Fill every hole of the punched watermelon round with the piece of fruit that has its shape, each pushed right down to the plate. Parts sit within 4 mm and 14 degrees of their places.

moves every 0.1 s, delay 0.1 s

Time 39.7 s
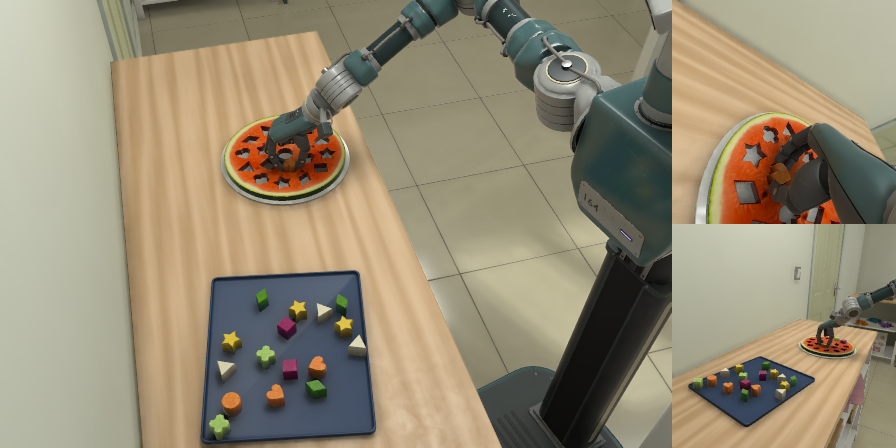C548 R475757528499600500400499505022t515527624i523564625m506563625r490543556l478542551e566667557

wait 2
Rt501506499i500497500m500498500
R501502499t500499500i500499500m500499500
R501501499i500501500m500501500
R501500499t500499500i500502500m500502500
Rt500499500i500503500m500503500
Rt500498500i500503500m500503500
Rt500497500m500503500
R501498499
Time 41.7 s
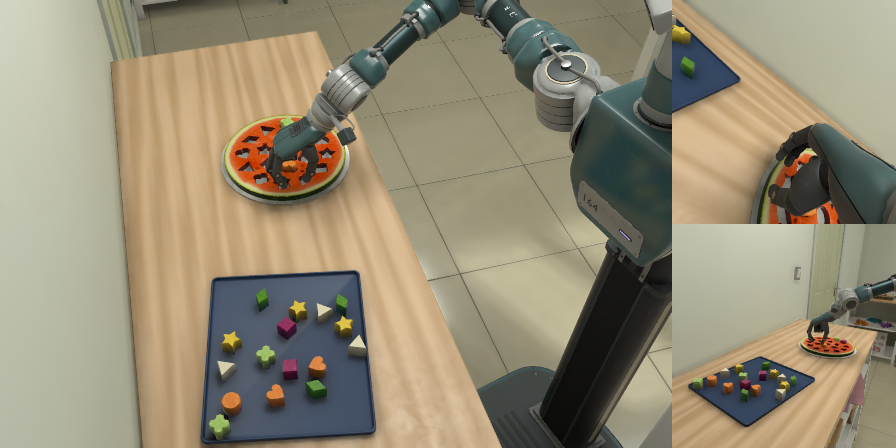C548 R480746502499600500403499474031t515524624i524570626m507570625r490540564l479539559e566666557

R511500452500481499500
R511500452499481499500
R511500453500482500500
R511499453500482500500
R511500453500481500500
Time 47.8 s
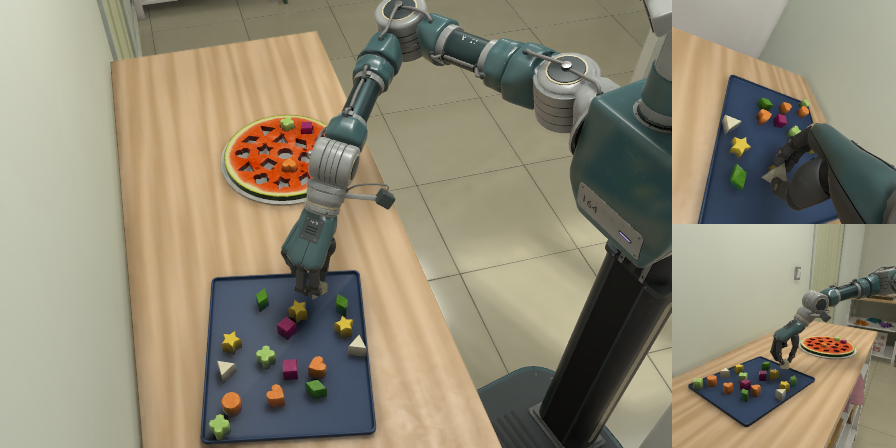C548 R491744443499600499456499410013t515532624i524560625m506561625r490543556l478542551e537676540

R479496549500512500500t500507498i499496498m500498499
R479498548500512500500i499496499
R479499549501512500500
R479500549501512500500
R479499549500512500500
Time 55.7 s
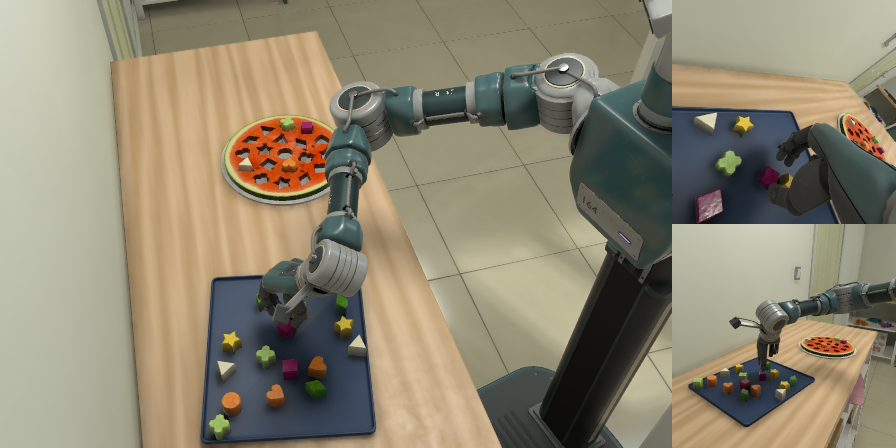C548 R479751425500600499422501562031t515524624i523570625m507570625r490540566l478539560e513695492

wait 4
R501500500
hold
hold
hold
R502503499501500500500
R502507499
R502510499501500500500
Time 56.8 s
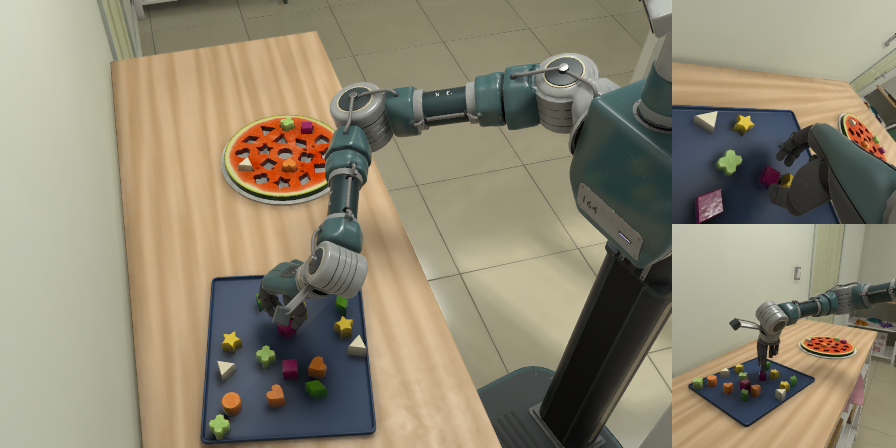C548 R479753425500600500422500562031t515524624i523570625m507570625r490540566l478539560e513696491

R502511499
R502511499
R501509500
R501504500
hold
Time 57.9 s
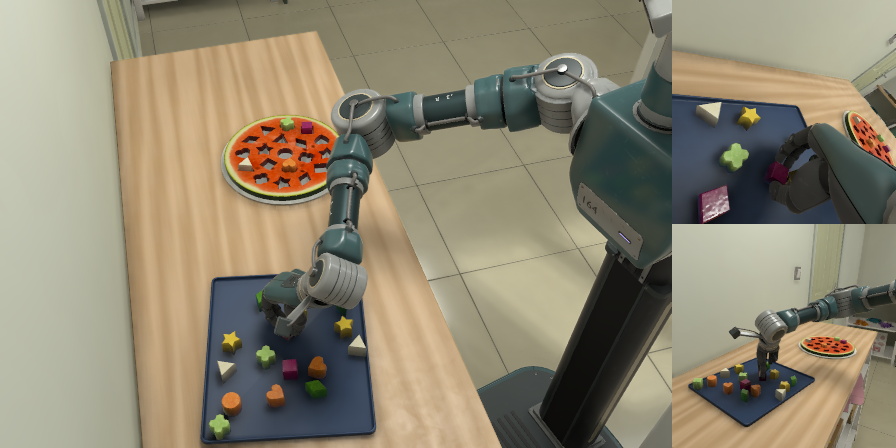C548 R480758425500600500422500562023t515528624i524565625m507566625r490540566l478539560e514698491

Rt500499500i500498500m500496500
Rt500504499m500500499
Rt501509498i500498499m500499499r500500498l501501498
Rt501513497i499496499m499498499r500500497
Ri499495498m499496498l501500497
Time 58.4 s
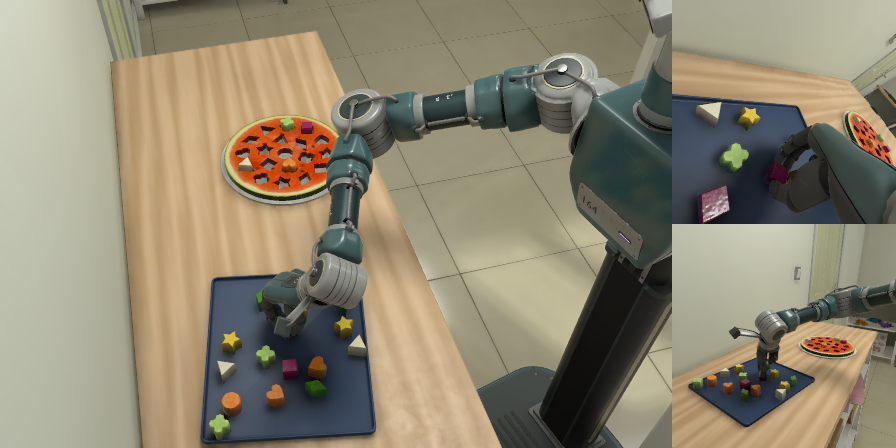C548 R479758425500600500422500562020t515529624i524564626m507565625r490540565l479540558e514698491

Ri499493498m499494498r500500497l501500497
Rr500500497
Rr500500497l500500498
Rm500495499r500500497l500500498
R501496500
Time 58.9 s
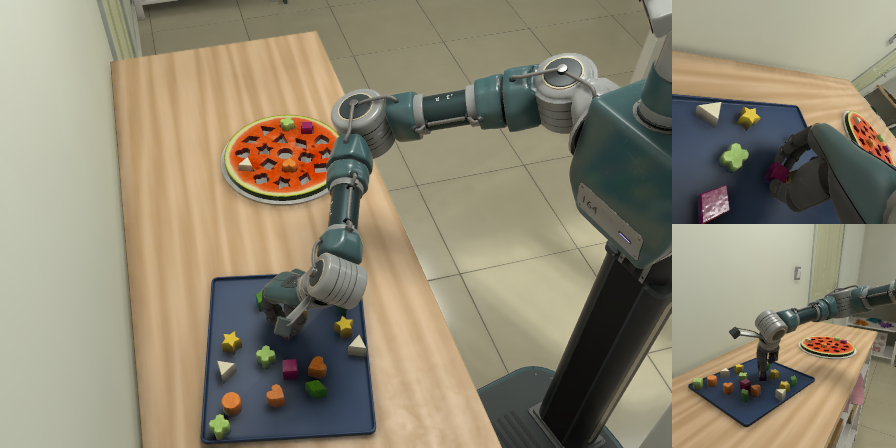C548 R480758425500600500422500562019t515530624i524563625m506564625r490540560l479540554e514698491

R501490499r500501497l500501498
R502481502
R503472507e497484509
R504470519500497500500t501511497r499501498l500501498e500482524
R506476536500493500500e507483542
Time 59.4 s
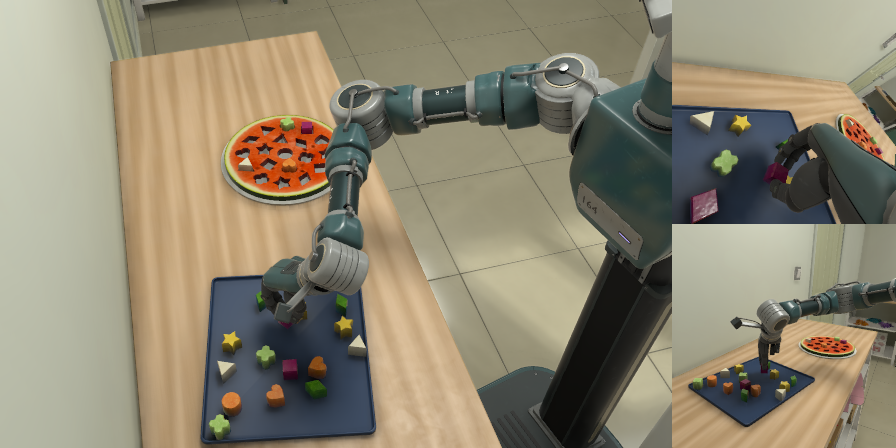C548 R480747428500600500421500561019t515530624i524563625m506564625r490541557l479541552e513692496

R508486549500490500500
R508492554500488500500r500502499
R508496553500487500500
R508498552500487500500
R509499552500487500500
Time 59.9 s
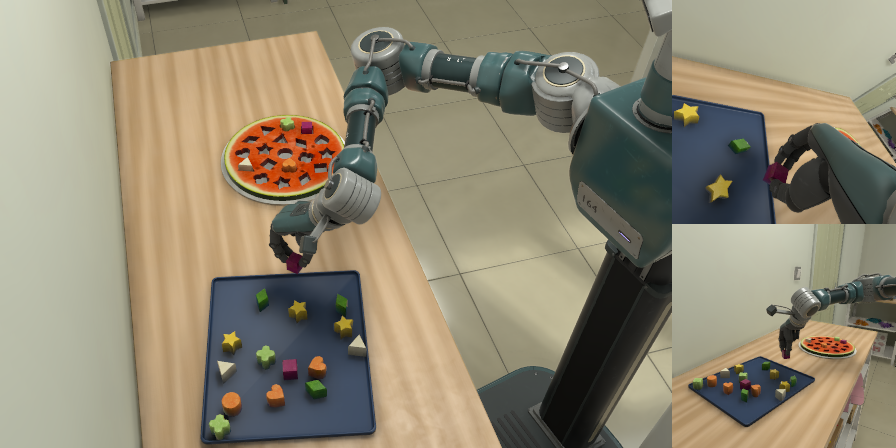C548 R483743456500600500410500543019t515530624i524563625m506564625r490543556l478541551e526684527

R508499553500487500500
R508499553500487500500
R508499553500487500500
R509499553500487500500
R508499553500487500500
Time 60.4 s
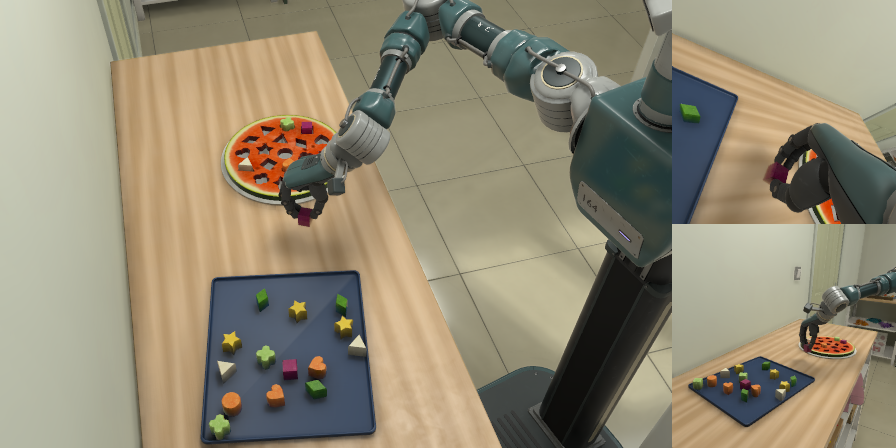C548 R487743485500600500402500519019t515530624i524563625m506564625r490543556l478541551e551671551

R508499553500488500500e552474523
R508499553500488500500
R508500553500487500500
R508502553500487500500
R507504549500488500500
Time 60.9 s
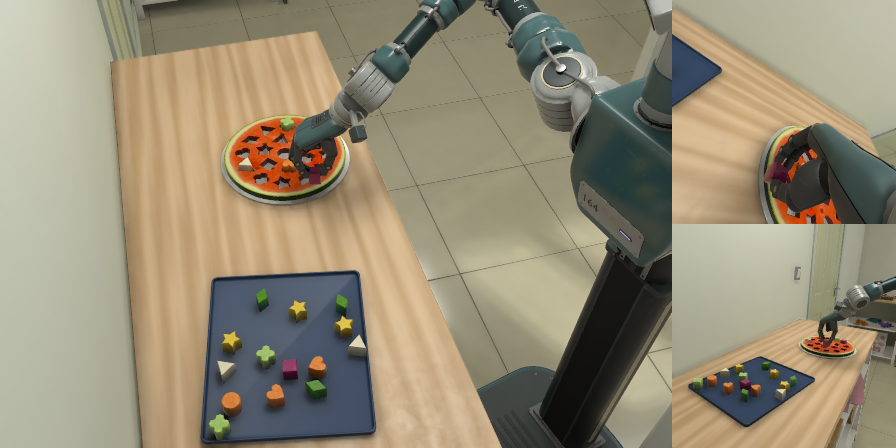C548 R490744514501600500400501496019t515530624i524563625m506564625r490543556l478541551e576657559

R506506543500491500500
R504508532500494500500
R502510519
R501509508
hold
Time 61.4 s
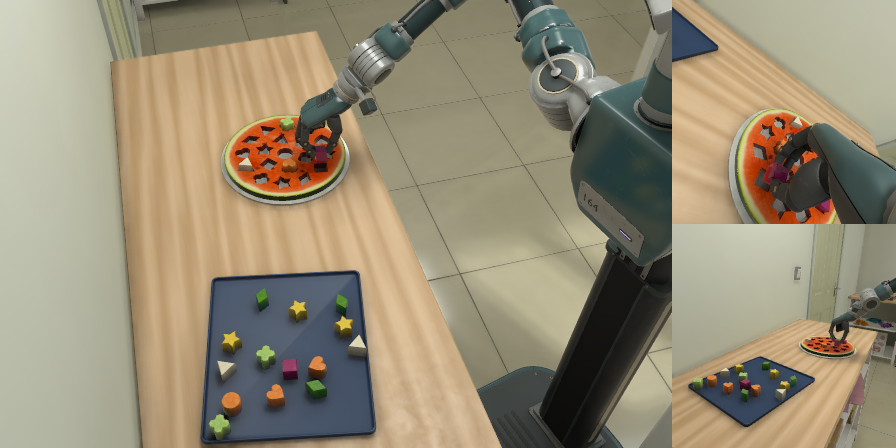C548 R492748529501600500401501487019t515530624i524563625m506564625r490543556l478541551e579651558

hold
hold
hold
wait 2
R500500498
hold
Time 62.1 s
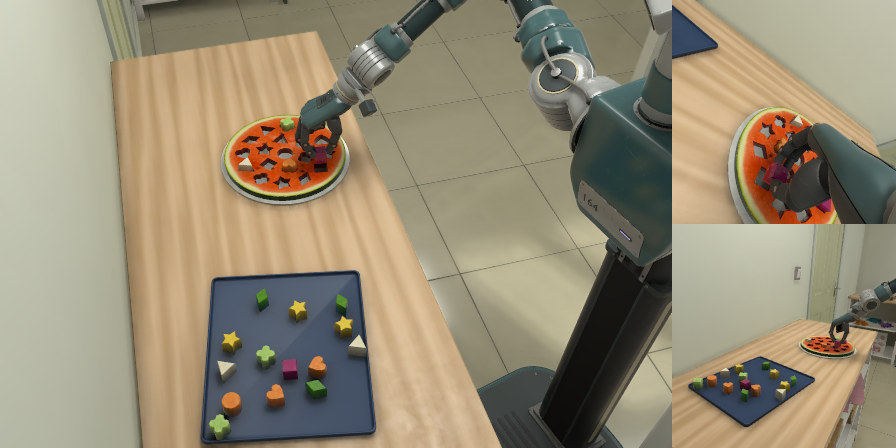C548 R492749529501600500401501487019t515530624i524563625m506564625r490543556l478541551e579651558

R501500498
hold
hold
R501503499500499501500
R501507499
R501510499
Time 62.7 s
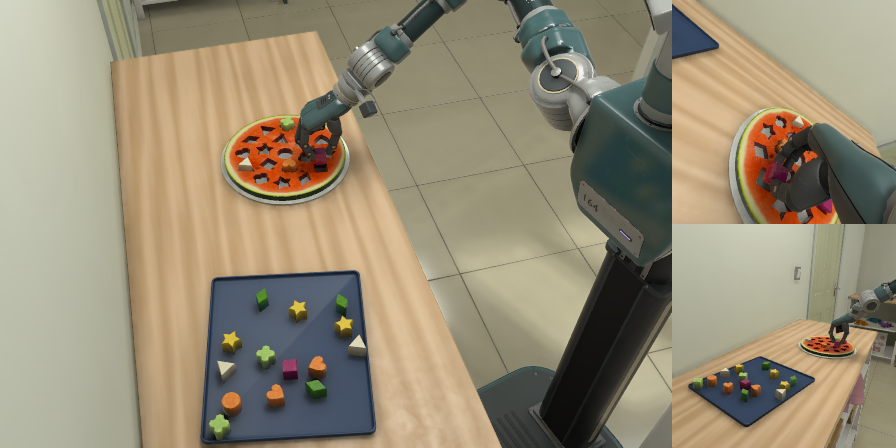C548 R492750529500600500401500486019t515530624i524563625m506564625r490543556l478541551e578652558

R500511499
R501511499
R501511498t500510497
R501510499
R501508499
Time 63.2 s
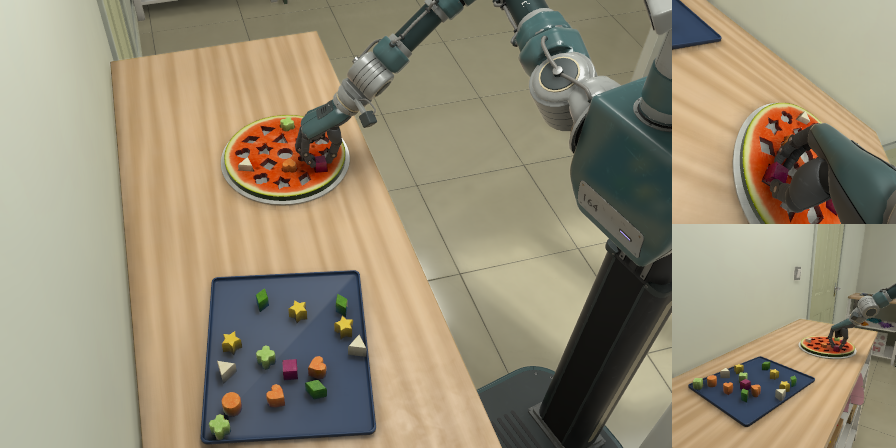C548 R492756528500600500401500486019t515530624i524563625m506564625r490543556l478541551e576656559

R501507499
R501507499
hold
hold
Rt501508498i499496499
R501502500t500503500i500499500m500499500
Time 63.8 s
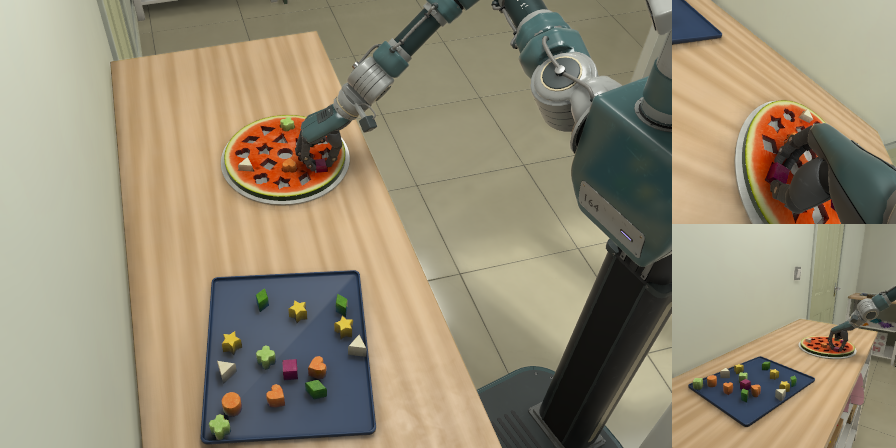C548 R492758528500600500401500486019t515529624i524563625m506563625r490543556l478541551e576657559

R501501500t500499500i500501500m500501500
R501501499t500499500i500501500m500502500
R501501499t500498500i500502500m500502500
R501500499i500502500m500502500
hold
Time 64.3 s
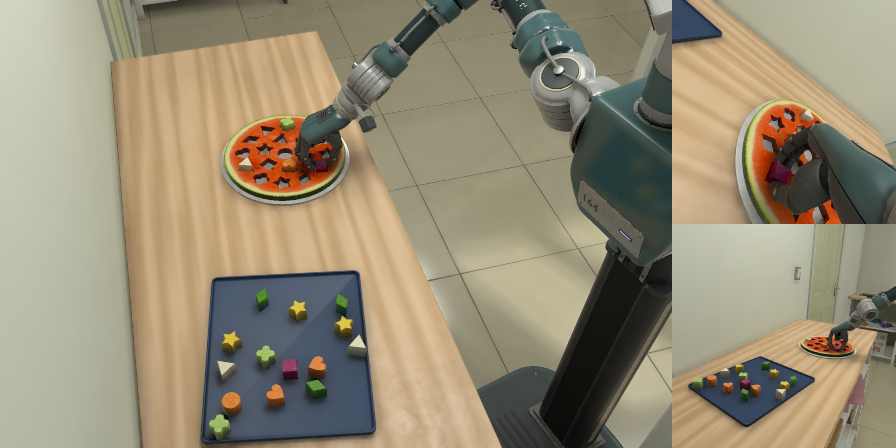C548 R492758529500600500401500486024t515527624i524565625m506566625r490543556l478541551e576657559

R501498499
R501493498i500501500m500501500r500499502l500499502
R501487497i500502500r500498506l500498505
R501480489
R500476479r500499503
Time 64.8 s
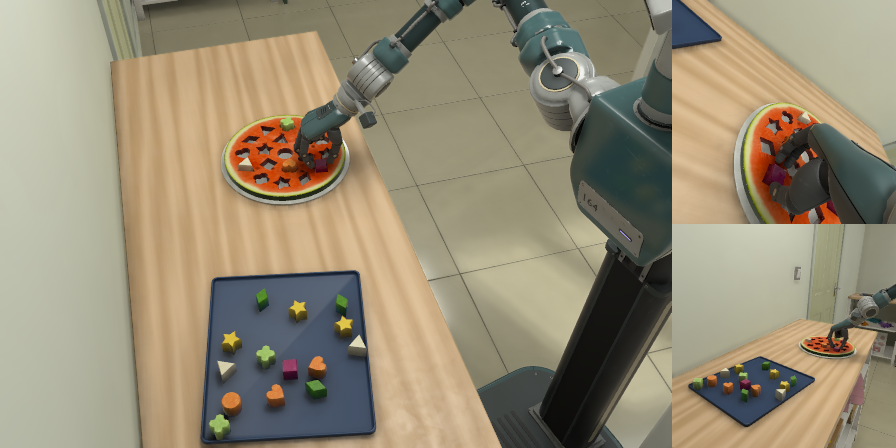C548 R492753527500600500401500486026t515526624i524567625m506567625r490541561l478539555e577654558

R498481464r500500502l501500502
R497488452r500500502e490516501
R496494446m500501500l501500502
R496497446r500500502l500500502
R495499446500499500500r500500502
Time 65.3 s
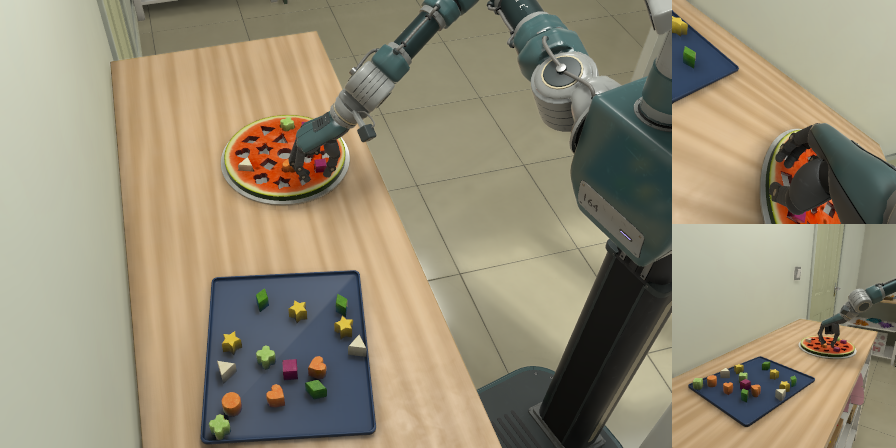C548 R490747503500600500401500486026t515526624i524568625m506568625r490541563l479539558e570661558

R496500446r500500502l500500502
R496500446
R496500445r500499501
R497500446r500499501
R497500446
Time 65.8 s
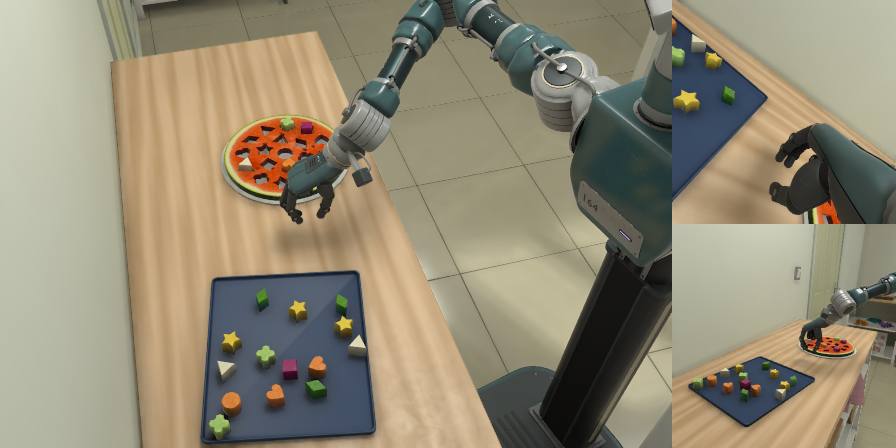C548 R488747475500600500401500485027t515526624i524568625m506568625r490540566l479539559e550672550

R497500446
R496500446
R497501447500499500500
R497502448e466516462
R497504453e471514463
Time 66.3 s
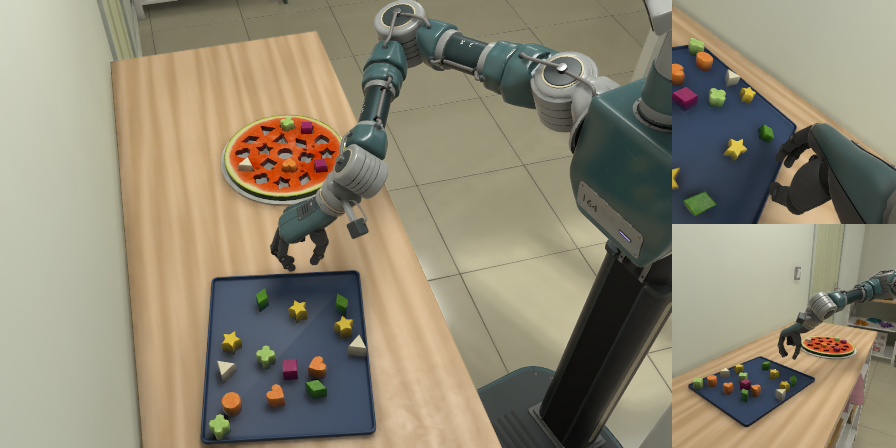C548 R486747449500600500401500484027t515526624i524568625m506568625r490540566l479539560e533681535

R498506460e478513468
R500508474e487509479
R501508485
R501505494
hold
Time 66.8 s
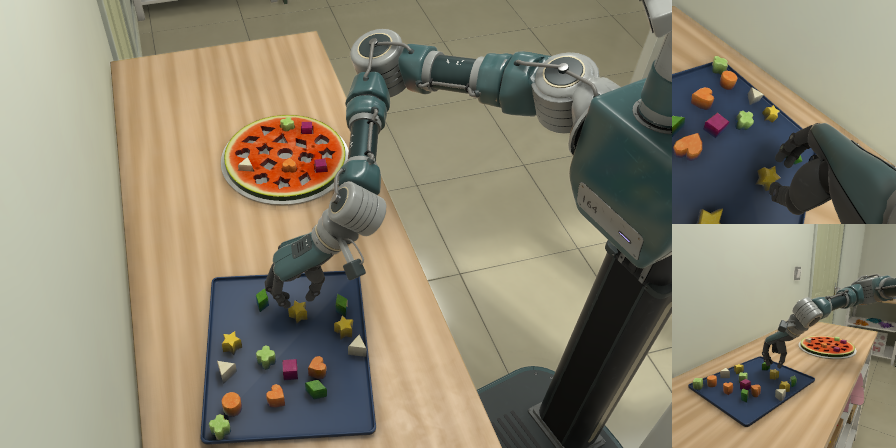C548 R485751434500600500401500484027t515526624i524568625m506568625r490540566l479539560e522687520

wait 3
R501499500
R501499501
hold
R502499500
hold
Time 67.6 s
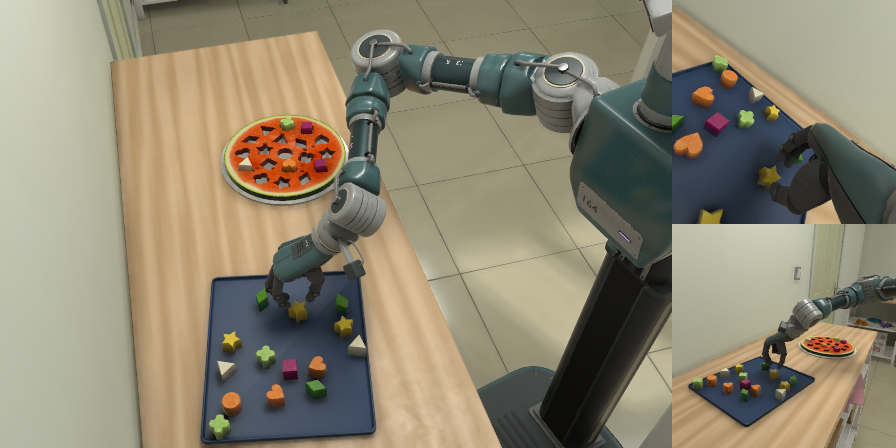C548 R485751434500600500401500484027t515526624i524568625m506568625r490540566l479539560e522687520

hold
R501503499
R501506499
R501510499
R501512500
R501512500
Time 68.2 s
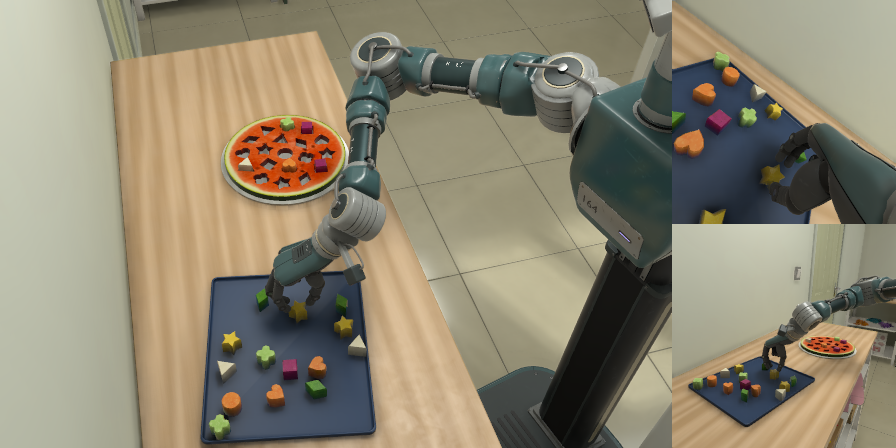C548 R485755434500600500401500484027t515526624i524568625m506568625r490540566l479539560e522689520

R501508500
R502504500
hold
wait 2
Rt500504500i500495500m500496500
hold
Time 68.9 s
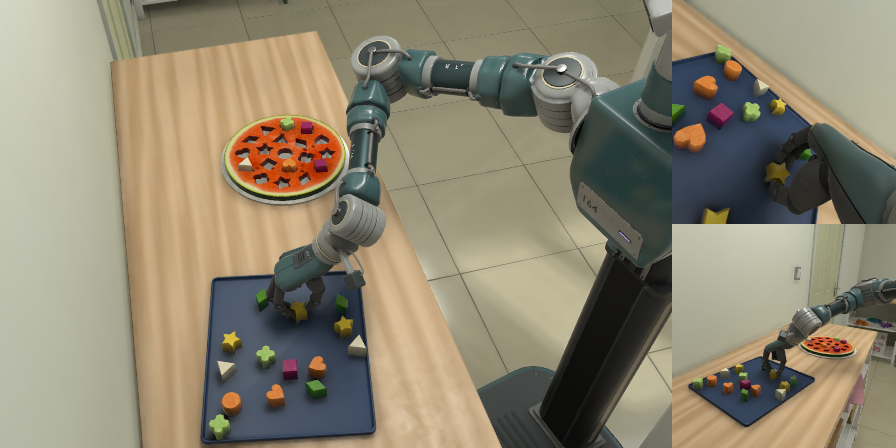C548 R485758434500600500401500484027t515526624i524568625m506568625r490540566l479539560e522690520

Rt500504500m500496500
Rt500504500i500495500m500496500
Rt500499500i500495500m500496500
Ri500495500m500495500
Rt501504499i500499499m500499499
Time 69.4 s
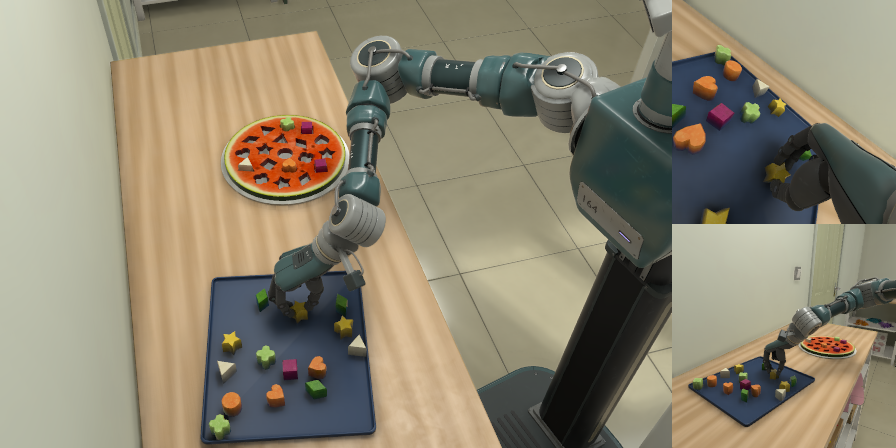C548 R485757434500600500401500484018t514529625i524561626m506562625r490540566l479539560e522690520

Rt501511498i499499499m500499499r500501498l500500498
Rt502516496i499498498m500498498r500500497l501500497
Rt501513497i499496499
Ri499493498m500494498r500500497l501501497
Rt501509497r500500497
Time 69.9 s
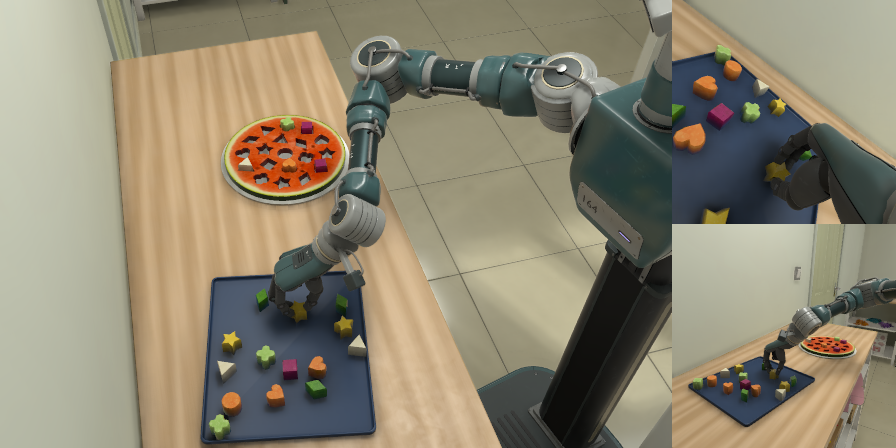C548 R485757434500600500401500484015t515533624i524562625m506563625r490540563l479539557e522690520

Rl500500498
Rt501510497r500500497l500500498
R501496499
R501489499r500501497l500501498
R501479503
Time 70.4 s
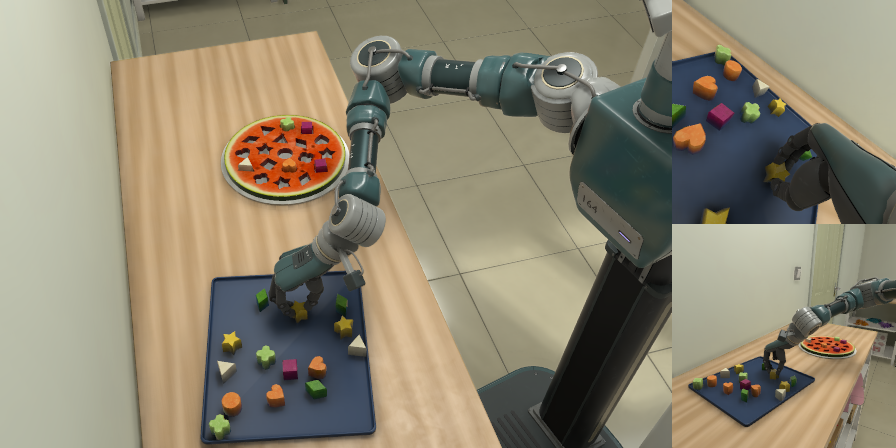C548 R485757434500600500401500484015t515532624i524561625m506562625r490540559l479540554e522689520

R500470510500501500500
R496470523499502500500r499501498l500501498
R493478540500504500500
R490487552500507500500
R490493555500508500500r500502499
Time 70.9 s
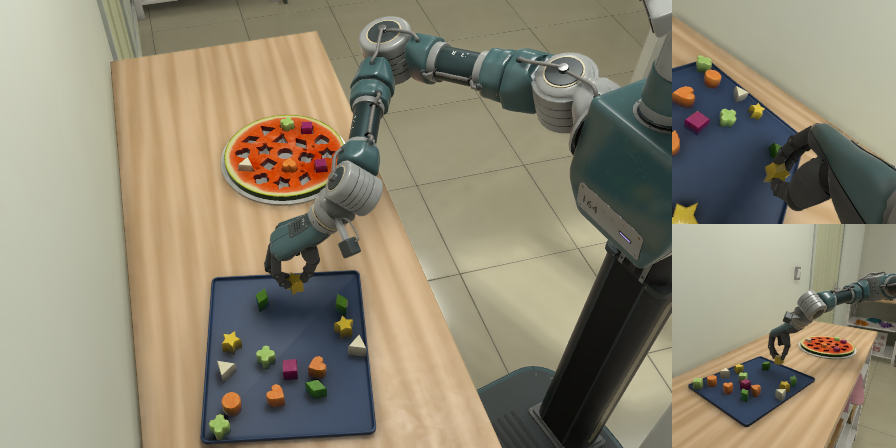C548 R482744447500600499401500488015t515532624i524561625m506562625r490542556l478542551e530682533

R490496555500507500500
R489498555500507500500
R489499555501508500500
R489499555501508500500
R490499555500508500500
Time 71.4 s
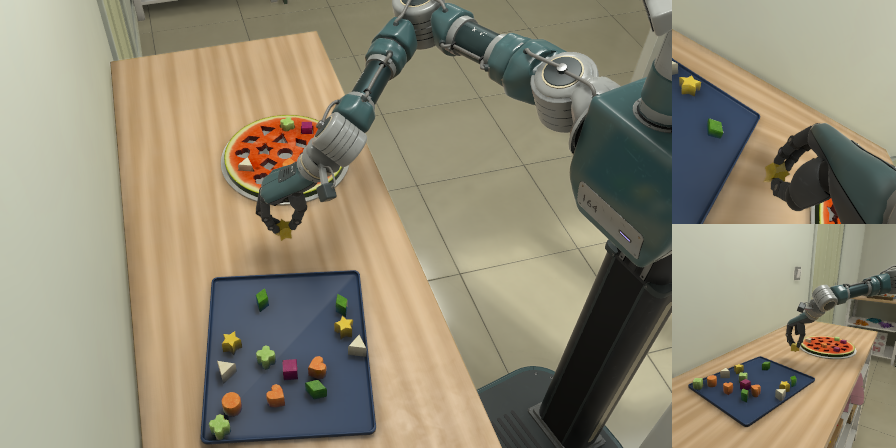C548 R475743476500600500400500503015t515532624i524561625m506562625r490543556l478542551e545674547

R490499555500508501500
R489499555500508501500
R489499555501507500500
R489499555501507500500
R490499554500508500500e514496507
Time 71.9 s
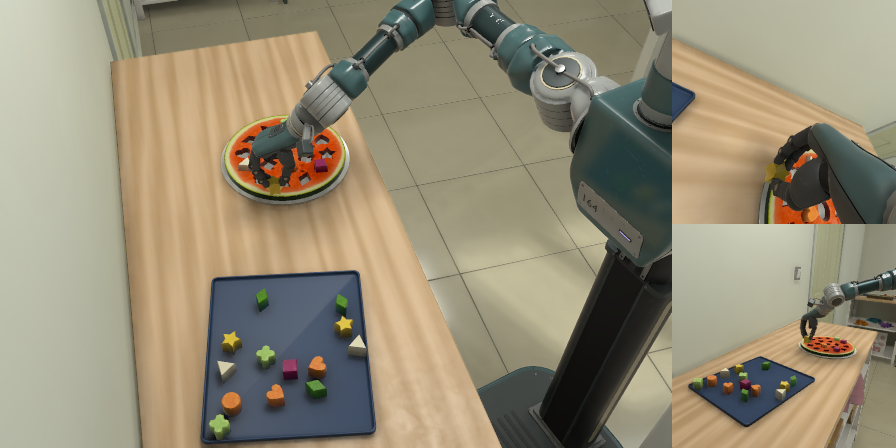C548 R468743506500600500401500517015t515532624i524561625m506562625r490543556l478542551e556667553

R490500554500508500500e511499506
R490501555500508501500
R490503552500507501500
R492507546501506500500
R493509535
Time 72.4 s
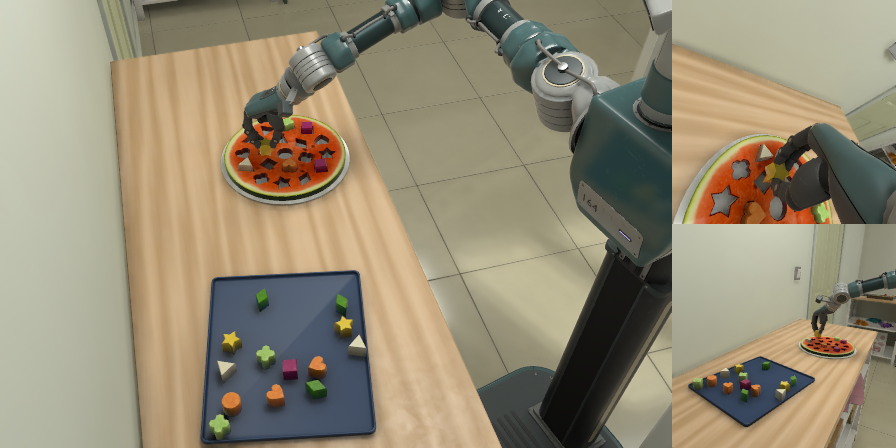C548 R462745535500600500405500530015t515532624i524561625m506562625r490543556l478542551e560666555

R496510521
R499508509500501500500
R501503502
hold
hold
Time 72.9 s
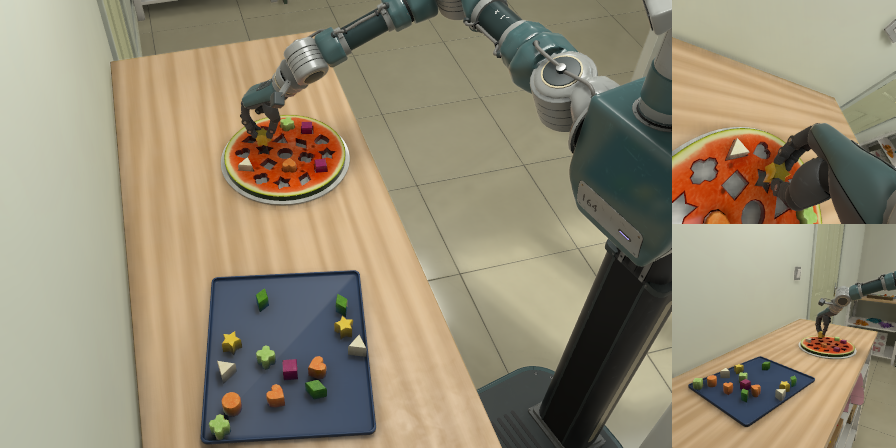C548 R460749543500600500405500532015t515532624i524561625m506562625r490543556l478542551e559667554

hold
R502503499
R502506499500500501500
R502509499
R501510499
R501511499
